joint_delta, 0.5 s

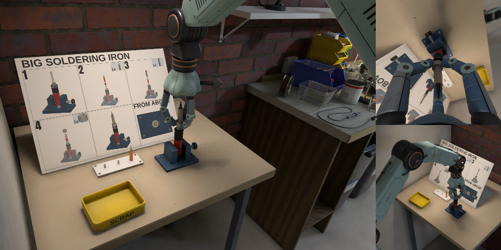R joints -6 35 84 -1 53 -121, 551 60 133, 0 -1 -100, -62 78 0, 17, tips 0 -19 146, 14 7 146, -14 7 146. Torso joints 271. Base. Camera -31 351 491, 76 -42 -49, -43 -90 9

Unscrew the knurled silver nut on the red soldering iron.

R500501500500500501506t500497500i502502500m498501500 B500500500
